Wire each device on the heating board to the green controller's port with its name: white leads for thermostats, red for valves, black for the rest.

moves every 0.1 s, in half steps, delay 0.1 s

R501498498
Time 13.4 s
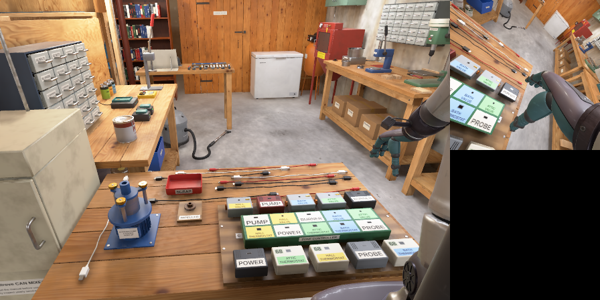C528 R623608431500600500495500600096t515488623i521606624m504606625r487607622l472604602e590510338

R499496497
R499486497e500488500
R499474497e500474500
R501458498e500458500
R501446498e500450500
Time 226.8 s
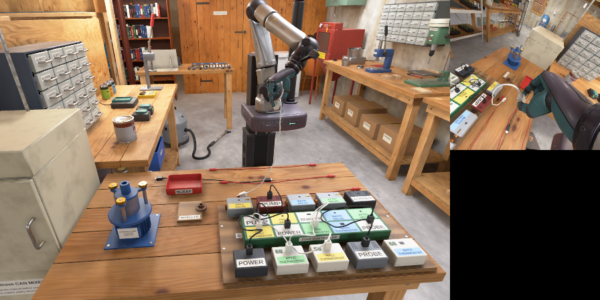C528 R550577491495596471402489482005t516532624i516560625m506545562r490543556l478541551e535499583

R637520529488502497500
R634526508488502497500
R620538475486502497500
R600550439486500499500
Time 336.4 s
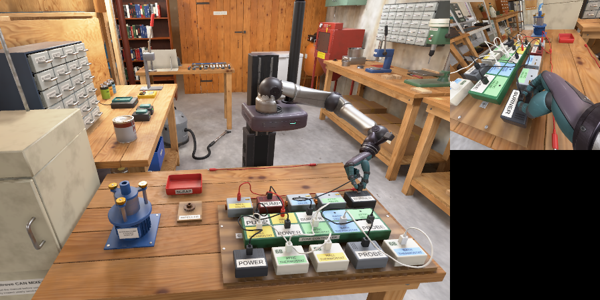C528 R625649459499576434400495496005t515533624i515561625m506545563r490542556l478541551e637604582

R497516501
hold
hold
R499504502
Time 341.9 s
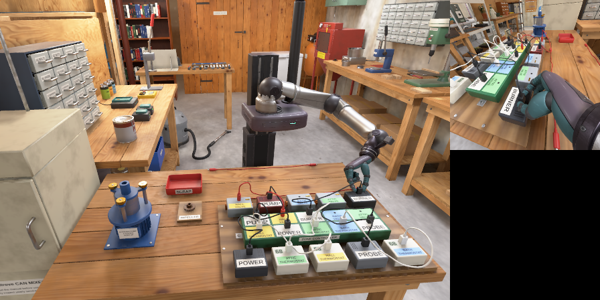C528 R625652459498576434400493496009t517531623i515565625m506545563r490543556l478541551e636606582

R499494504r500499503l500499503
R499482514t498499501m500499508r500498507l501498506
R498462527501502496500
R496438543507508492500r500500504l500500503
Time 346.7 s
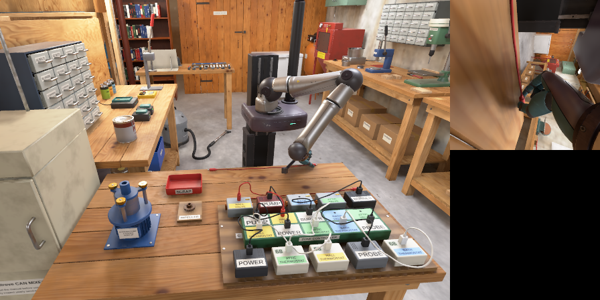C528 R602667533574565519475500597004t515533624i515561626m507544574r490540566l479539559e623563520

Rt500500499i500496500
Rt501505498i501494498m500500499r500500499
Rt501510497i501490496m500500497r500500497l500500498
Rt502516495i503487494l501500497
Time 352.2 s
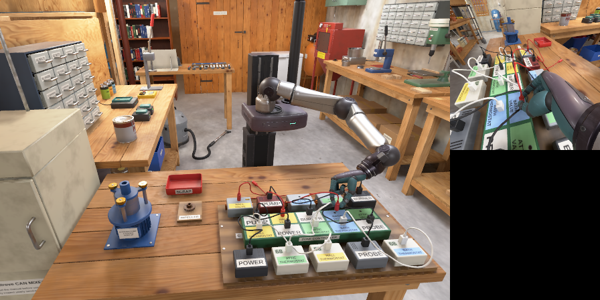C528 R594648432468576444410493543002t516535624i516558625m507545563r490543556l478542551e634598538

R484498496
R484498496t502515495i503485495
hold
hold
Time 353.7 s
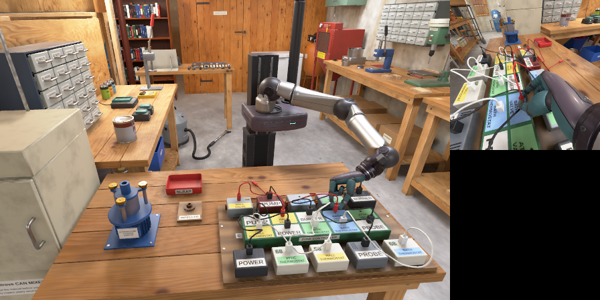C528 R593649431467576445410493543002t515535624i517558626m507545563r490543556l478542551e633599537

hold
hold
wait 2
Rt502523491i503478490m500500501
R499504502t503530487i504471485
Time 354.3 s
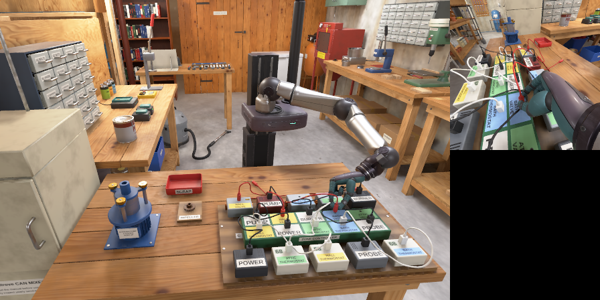C528 R593649431467576445410493543001t516535624i517558626m507545563r490543556l478542551e633599537

R499508502500494500500t503531486i505470485
R499512502500488500500i506471485
R497516503500474500500m500500499
R497518503501464498500
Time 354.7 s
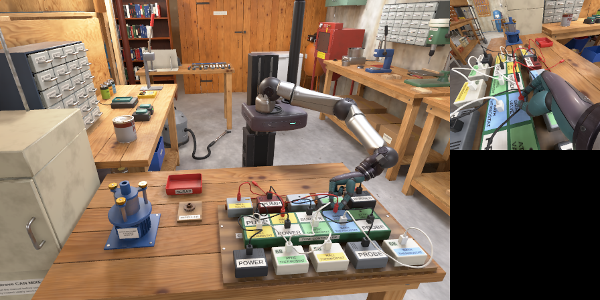C528 R593649431468576444409492541001t516536624i517557625m507545563r490543556l478542551e634599538

R497518503501456498500
R495518502501452498500
R495514502501452498500
R495512502501456498500
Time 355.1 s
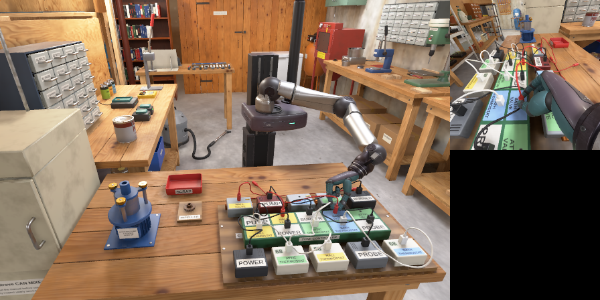C528 R593651431482576438402492519000t516536624i516557625m507545563r490543556l478542551e636600547

R500514500500482500500
R504512500500512500500
R507506499500536500500
R505500498501544498500
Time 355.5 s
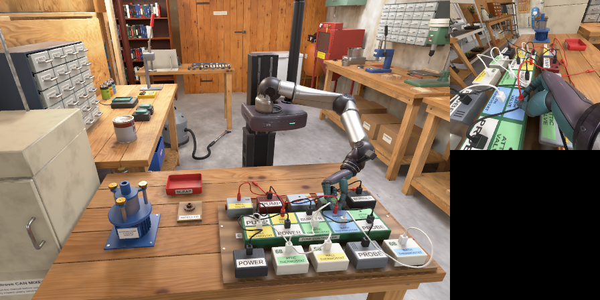C528 R593651432490576436400492506000t518536624i516557625m507545563r490543556l478542551e638599551

R503498497501542498500
R503496499501538498500
R500496500500526500500
hold
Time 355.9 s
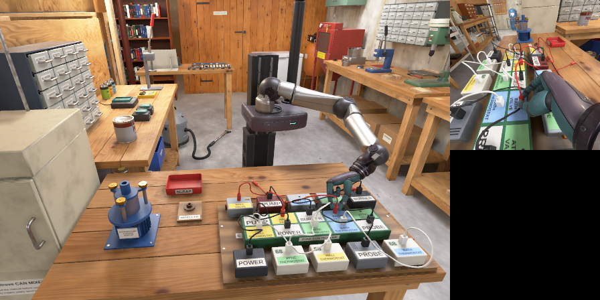C528 R593651431476576440405493530000t515536624i516558625m507545563r490543556l478542551e635600543

hold
hold
hold
Rt504527488i505473487m500500501
Rt502514495i502486494m499500503r500498503l500500502
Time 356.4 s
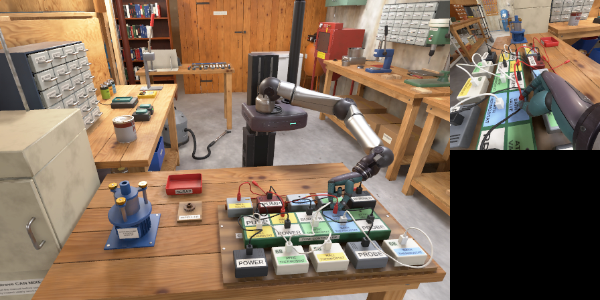C528 R593651431472576441407493535000t514536624i516558625m507545563r490543556l478542551e635600541

R497500501t501498499i500501499m499499508r500499505l501497505
Rt501493500i499507500r500498506l500498505
Rt501492500i499508500l500499503
Rt500493501m500500502r500500502l500500502
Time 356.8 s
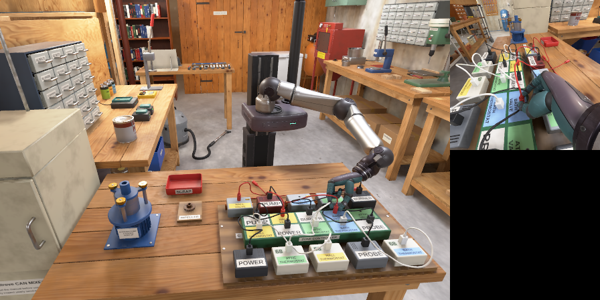C528 R593651431472576442407493535006t515532624i516562625m506544570r490541561l478539556e635600541

R499498502t500497501i500502500m500500502r500500502
Rm500500502r500500502l501500502
Rt500501500m500500502r500500502
Rm500500502r500500502l500500502
R501490507
R504476517l500500501
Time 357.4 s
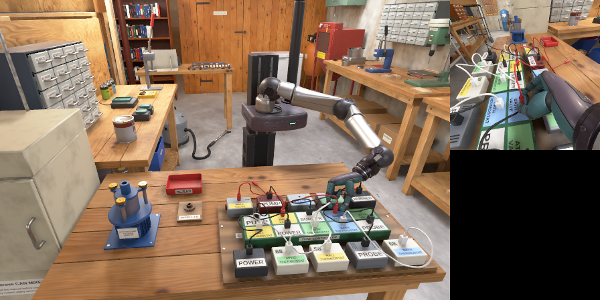C528 R593651431472576442407493535012t515528624i515566625m506544573r490541565l479539559e635600541

R505450530504498500500m500500501
R502426544513494499500
R486404552528488500500
R460392557542482502500
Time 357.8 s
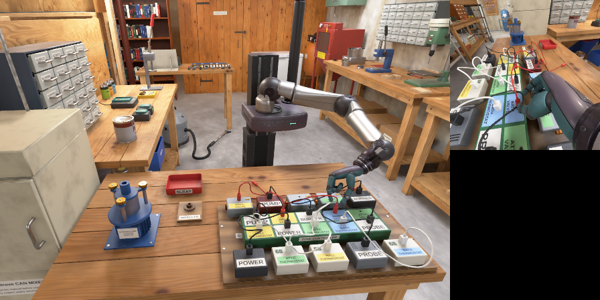C528 R594644435473578443406492534011t515528624i515566625m506544574r490541565l478539559e637596545

R434394562554476504500
R412410568561474505500e502416516
R401432575562472506500e499432514
R393458580562472506500e498460510
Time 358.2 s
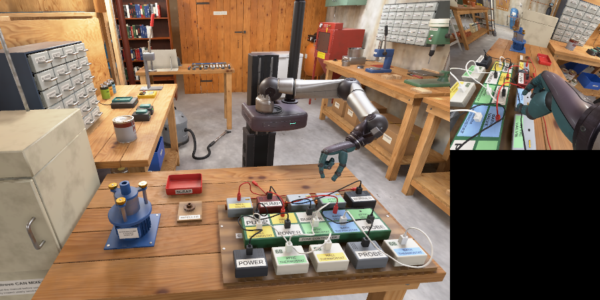C528 R586627446478591464403483518011t515528624i515566625m506544574r490541565l478539559e638578550

R389476585561472505500e496460505
R386490586561472505500e497484497
R386500586561472505500e496482490
R386510586562472506500e495492481
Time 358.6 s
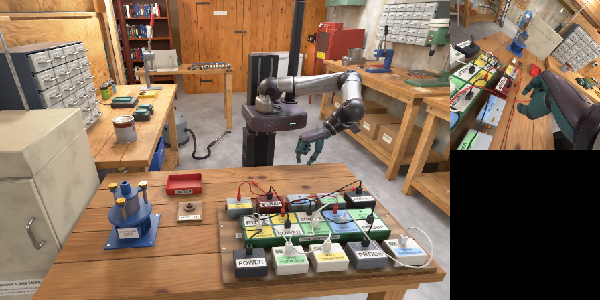C528 R568622462479598495402479495011t515528624i515566625m506544574r490541566l478539559e638570551

R389526585562472506500e492500471
R395548581562472506500e494506467
R405572572562472506500
R416594564562472506500
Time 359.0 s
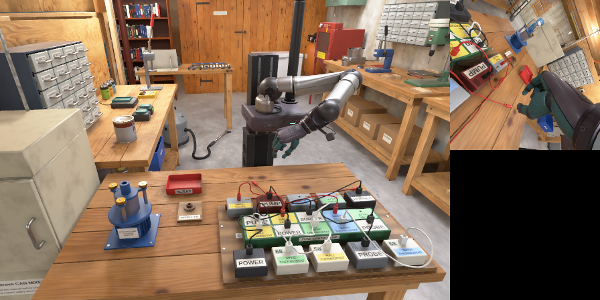C528 R549625477475593526406482471011t515528624i515566625m506544574r490541566l478539559e637570546

R429604554558474506500
R441604545552476504500
R455596536542480504500
R469584524530486501500
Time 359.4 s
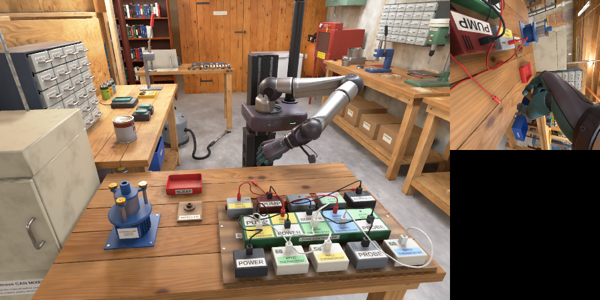C528 R536641488466578552412493452011t515528624i515566625m506544574r490541566l478539559e634574537

R481570514517492500500
R491552507
R497534503
hold
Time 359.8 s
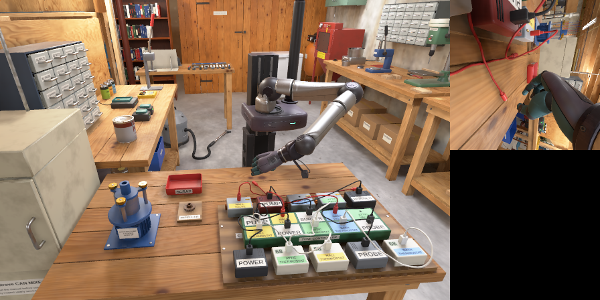C528 R532654491461570561416500446011t515528624i515566625m506544574r490541566l478539559e633581532

hold
hold
R497500501
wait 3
R497520501500498500500
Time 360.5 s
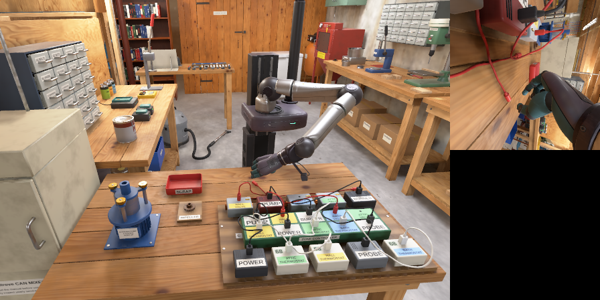C528 R532656491462570561416500446011t515528624i515566625m506544574r490541566l478539559e633582531

R496538500
R496552500e499542497
R497550501e497540497
R497540503
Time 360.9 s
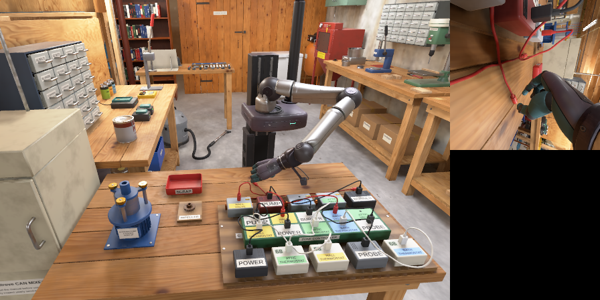C528 R531663491461570560416500446011t515528624i515566625m506544574r490541566l478539559e632585531

R499526502
R497514501
hold
hold
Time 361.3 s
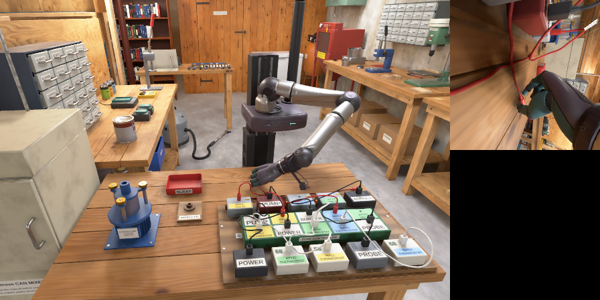C528 R531667491461570560416500446011t515528624i515566625m506544574r490541566l478539559e632590530

hold
Rt500505500i500496500
hold
Rt500505500i500496500
Rt500505500i500495500
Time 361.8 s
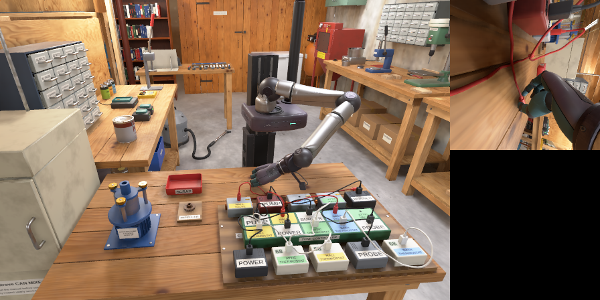C528 R531667491461570560416500446006t515532624i515563625m506544574r490541566l478539559e632590530

Rt500504500
Rt500505500i500495500
Rt501504498i501495498m500500499
Rt501510496i502490496m500500497r500500498l501500498
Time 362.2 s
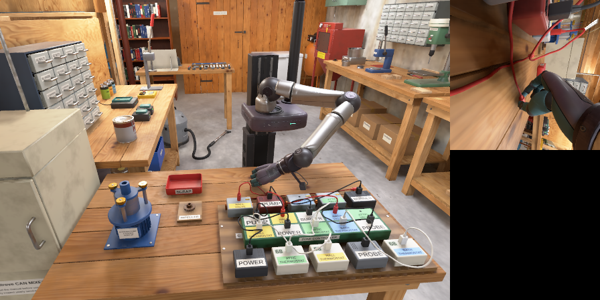C528 R531667491461570560416500446002t515535625i515560626m506544574r490541566l478539559e632590530

Rt502514494i503486494r500500497
Rt501512496i501490496m500500497l501500497
Rm500500497r500500497
R499498502m500500497r500500497l501500498
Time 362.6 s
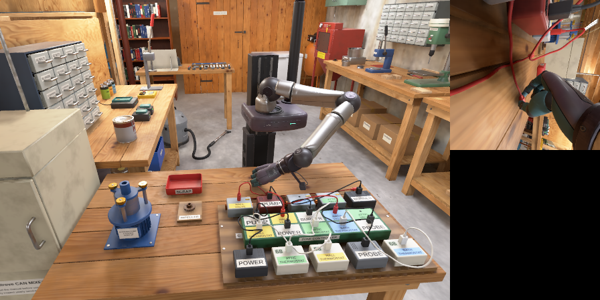C528 R531667491461570560416500446001t515535624i516559625m506544571r490541563l479539557e632590530

R499492502t501509498i501491498m500500497l500500498
R500478500t501505499i501495499m500500497r500500497l500500498
R501462498496500499500m500500497l500500498
R505444493482502491500m500500497r500501498l500501498
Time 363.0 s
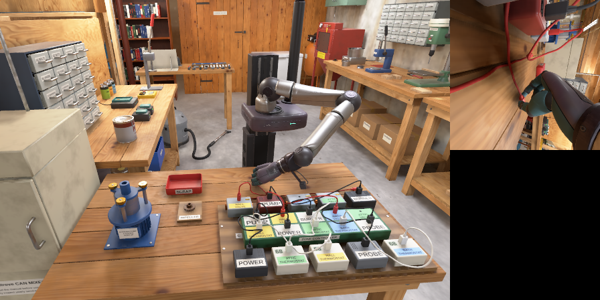C528 R531665491461570560416500446002t515535624i516559625m506544567r490540560l479539554e632589530

R512432487465504484500
R521426480451506478500
R527422476443506475500
R533426470440506472500
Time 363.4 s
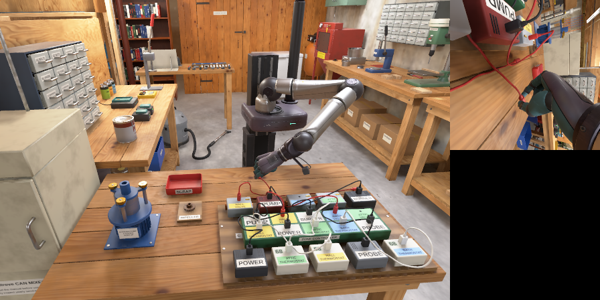C528 R534655488469584545415497448002t515535624i516559625m506544565r490541558l479540553e633576533

R537430467440506472500
R542440461440506472500
R545448458440506472500
R551460454438506471500
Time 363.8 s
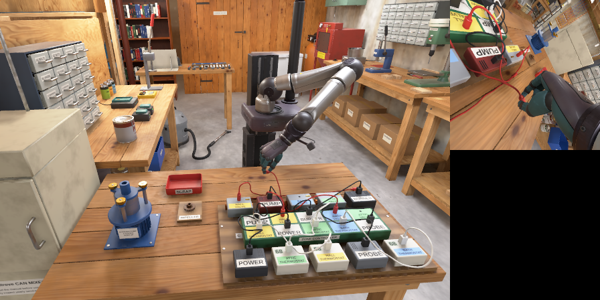C528 R542644480485598513412493453002t515535624i516559625m506544565r490541558l479540553e632557541

R552472450438506471500
R555484449438506471500
R553492448440506472500
R553496448439508474500e376366438
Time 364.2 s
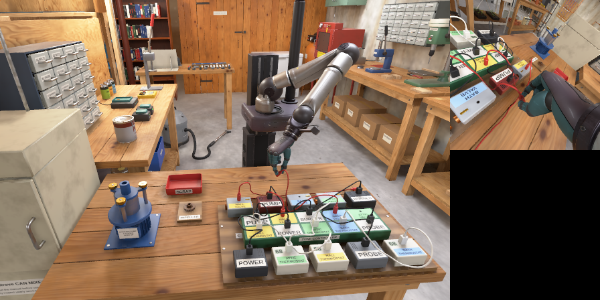C528 R552639470502597477409492458002t515535624i516559625m506544565r490541558l479540553e627542546

R553496448439508474500e374392422
R555498449441506474500t501508498i501493498r499501499l500501500
R555502453448504475500t501506498i501495498l500501499
R545518462461502480500
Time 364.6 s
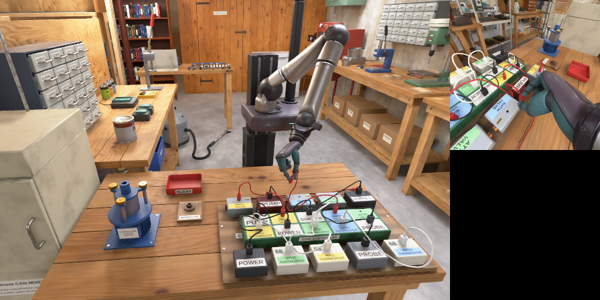C528 R561639460514583445406493465002t515535624i516559625m506544565r490542558l478541553e608524535

R530532473474500485500
R515538484486500492500
R504534495
R500520500
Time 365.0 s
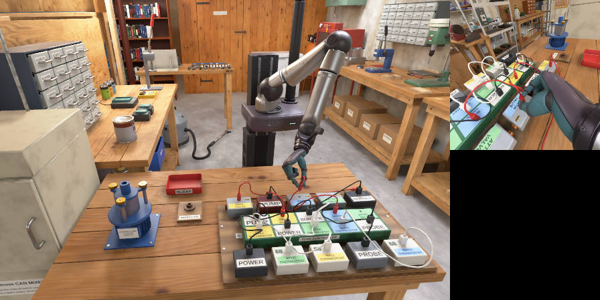C528 R567644455519572434406495467002t515535624i516560625m506544565r490542557l478541552e608530526

hold
hold
R497500503
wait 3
R497504501501500496500
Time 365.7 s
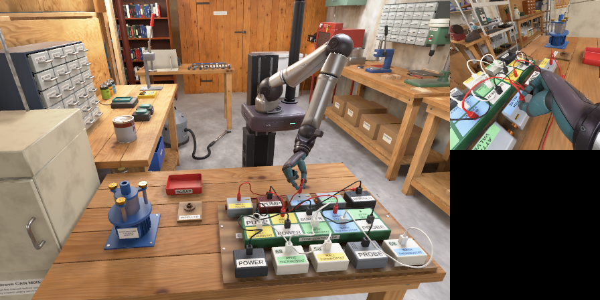C528 R567646455519572433406495467002t515535624i516560625m506544565r490542557l478541552e609532524

R499508502502500494500
R499512502
R497514501
R497516501
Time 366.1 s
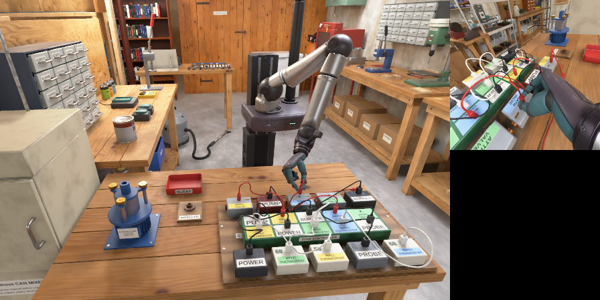C528 R568647455521572434406497467002t515535624i516560625m506544565r490542557l478541552e608532523

R497516501
R499512502
hold
Rt500507498i500493498
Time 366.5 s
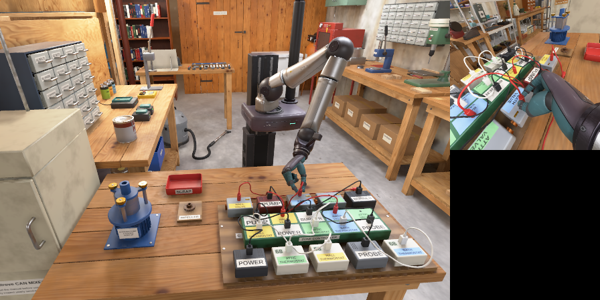C528 R568649455521572434406497467002t516535624i516560625m506544565r490542557l478541552e609535521

R497502501t500508498i501492498m500501499
Rt500510497i501490497m500501498r500501499
Rt500511497i502489497l500500499
Rt500512496i502488496
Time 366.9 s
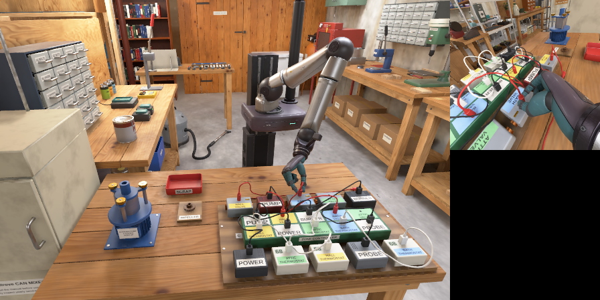C528 R567650455521572434406497467002t517536624i516559625m506545564r490543557l478541552e609535521

Rt500513496i502487496
Rr500500499
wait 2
Rt500516494i502484494
Rt501525489i504475488
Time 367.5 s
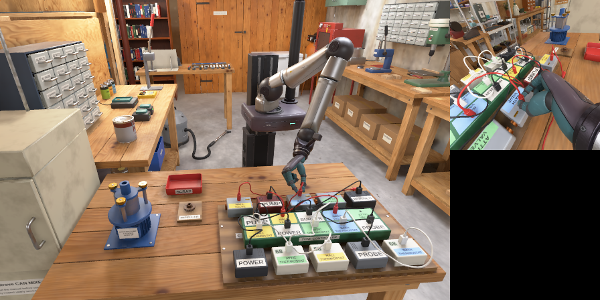C528 R567650455521572434406497467001t517536624i516559625m506545563r490543556l478541551e609535521

R499506502500506500500t502528487i505472486
R500512504500514500500t502529487
R505514504500526500500i505472486
R507516505500536500500t501528487
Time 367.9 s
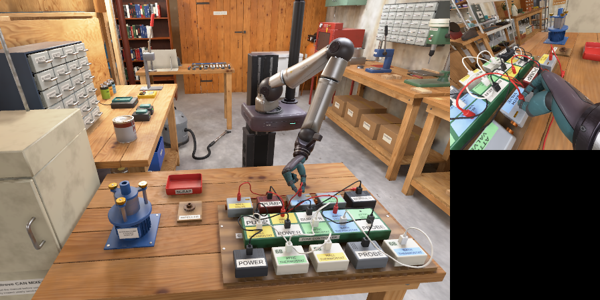C528 R567650455519572433405497470000t517537624i516558625m507545563r490543556l478541551e610536522

R509516504501542498500
R510516502501546498500
R510514502501546498500
R508512501503542499500
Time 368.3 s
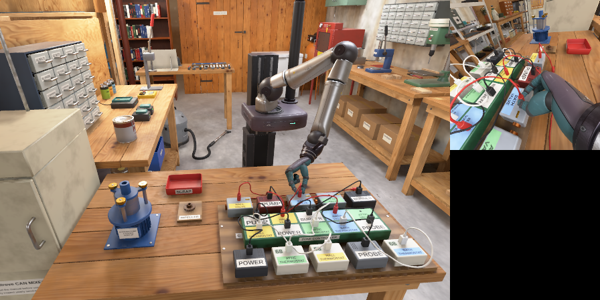C528 R568651455503571430400497492000t518537624i517559625m507545563r490543556l478541551e616539526

R504512501503516499500
R498510499503488499500
R494504500503464499500
R492498499503456499500
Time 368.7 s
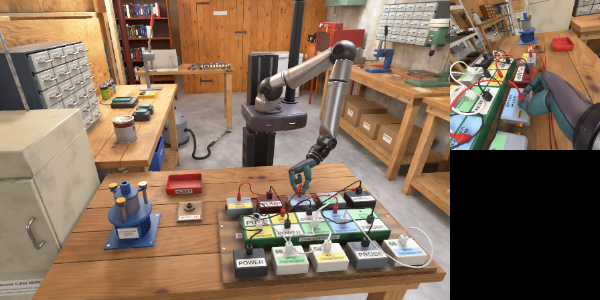C528 R568652455494571430400497505000t517537624i517559625m507545563r490543556l478541551e615538525

R490496498503456499500
R492496499503462499500
R494496500503476499500
hold
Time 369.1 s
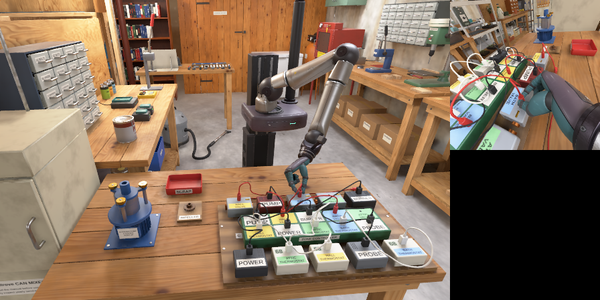C528 R568651455511572431402497481000t517537624i516558625m507545563r490543556l478541551e619541529

R497498501500496500500
hold
hold
hold
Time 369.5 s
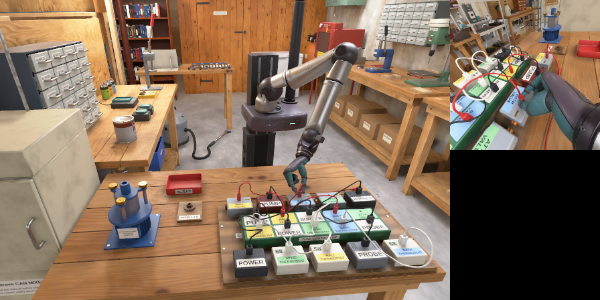C528 R568651455515572433403498476000t516537624i516558625m507545563r490543556l478541551e618540528

Rt500515495i503485494
Rt500501500i500499500
Rt500498500i499502500
Rt500497500i499504500
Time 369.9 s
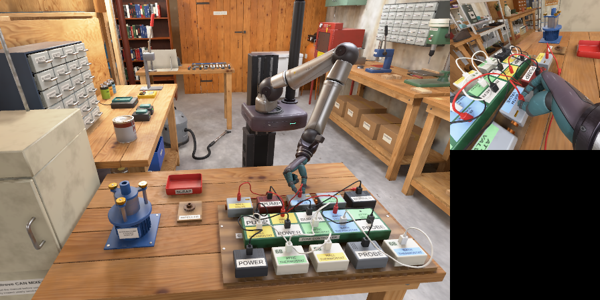C528 R568651455515572432403498476002t516535624i517559625m506545563r490543556l478541551e618540527

Rt499494500i499506500m500500502r500499502l500499501
Rt499494500i499506500m500501504r500497503l501497503
Rt499496500i499502500m500500505r500498506l501498505
Rm500498508r500499504
